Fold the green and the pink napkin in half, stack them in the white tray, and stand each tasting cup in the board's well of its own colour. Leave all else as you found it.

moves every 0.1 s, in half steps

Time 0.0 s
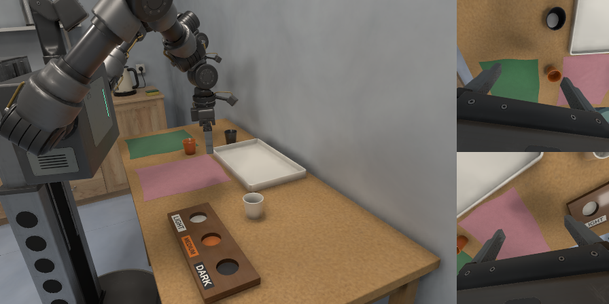C523 R478594478500600500511500401110e456486430 L466578585500600500511500401110e411496611

hold
R500500500500516500500 L495508505497500497500
R500500500500542500500 L487520512491502490497
R500500500500572500500 L477536523483504482500
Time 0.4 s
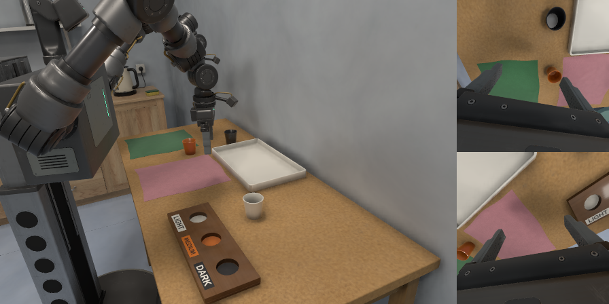C523 R478594477500600500494500400110e456486429 L464580586504600497510496401107e408498614

R498498501500598500500 L469548531476506473500
R499498502500612500500 L468554535473506470500
R498500501500618500500e514514490 L473554532471506468496
R500500500500618500500 L480550528472506470500
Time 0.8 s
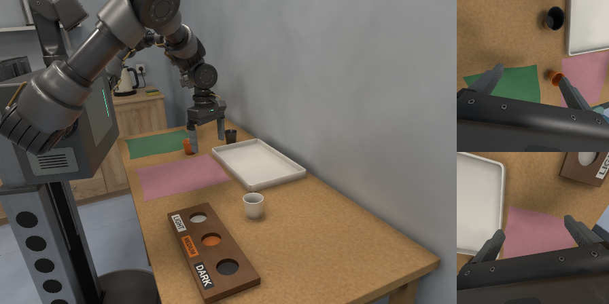C523 R478594478500600500429500430110e459489426 L459590592523595479504477403103e389518631

R499502498500618500500 L486544526472506470500
R499500498500618500500 L492540525472506470500
R500500500500618500500e512514491 L500534523470506471495
R500500500500620500500 L503530520470508473500
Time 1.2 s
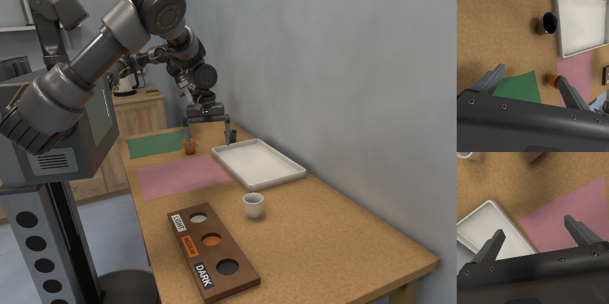C523 R478594478500600500400500502110e462492424 L458598597540582460493459409098e372546638

R502500499500618500500 L509524518470508473500
R502500499500616500500 L514516515470508473500
R499500498500618500500e513516493 L518512512470510473495
R500500500500618500500 L521506509470512473500e481542492
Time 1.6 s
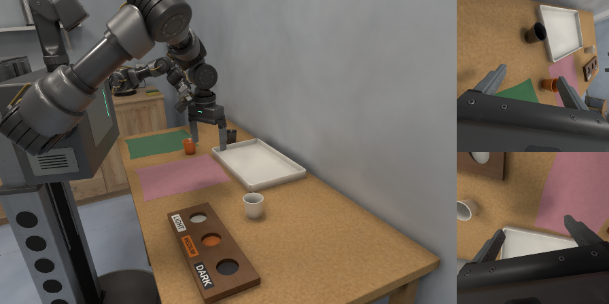C523 R478594478500600500431500572110e465495422 L460601600550564442478444420093e364566636

R500500500500618500500 L522500507471512475497
R500500500500618500500 L526494504471514475500
R499500498500618500500e511516495 L529488499471514475497
R499500498500618500500 L530482494471516475500
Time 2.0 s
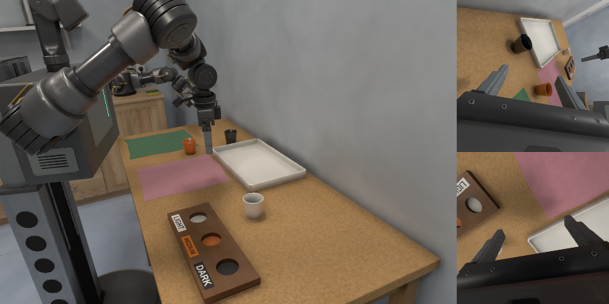C523 R478594478500600500502500600110e468499421 L465600600553542426461435435087e364568636

R500500500500618500500 L529478492473516476500
R500500500500618500500 L527474491475518476500
R500500500500618500500e510516497 L524474490479518476495
R500500500500618500500 L521470486481518476500
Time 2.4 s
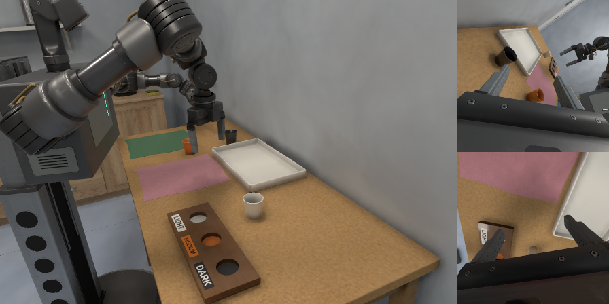C523 R478594478500600500572500569110e470502420 L470595599548521415443434451082e370567637

R499500498500618500500 L518466483481520476496
R500500500500616500500e509516496 L517460477481522476500
R500500500501616502491 L517454471483526475496
R501508504501594502500 L514450465489528472500
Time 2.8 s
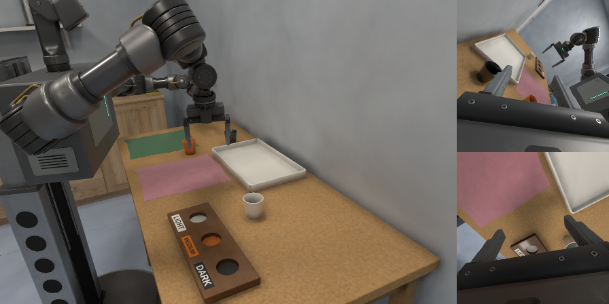C523 R478594478500600500600500499109e472505419 L473587594536504407426441469074e379572636

R503516512500556500475 L509448463492528471497
R504528522500526500500 L503450458496530470500
R506538531500518500481 L499452455499530471497
R508546537500518500500e509530543 L496456452505530472500
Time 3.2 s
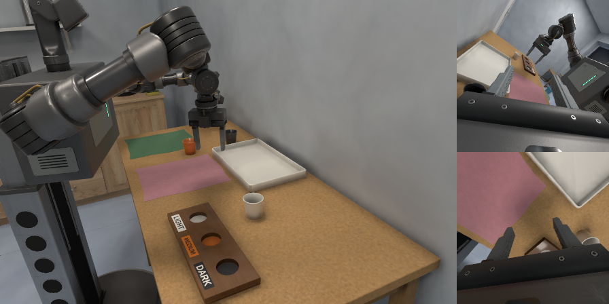C523 R479600482500600500597500477069e474510423 L474577586517496402411456486068e391569635

R510550539500520500481 L493462448509528473497
R510548539500520500500 L491470449514526474500
R508546537500520500490 L489478449519526477497
R507540533499518498500 L491484451523524475500
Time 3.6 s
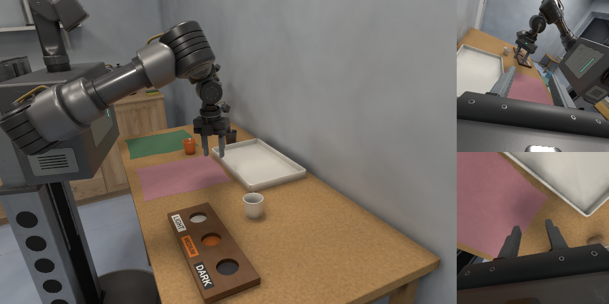C523 R481609490500600500593500465045e475517432 L473572576499505400404473499062e401560634

R507534525499514498500 L493490450525524477497
R504520515502510499500 L495500450527522478500
R502508508502504499500 L498504453532520479500
L502512454534520479500
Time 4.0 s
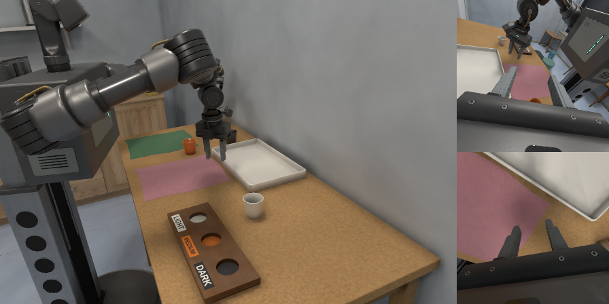C523 R481613493500600500591500459045e476521435 L472572567487525404401486509059e409548631

L505516457534518479496
L508522461534516481500
L511526462535516483500
L513530463537516482500
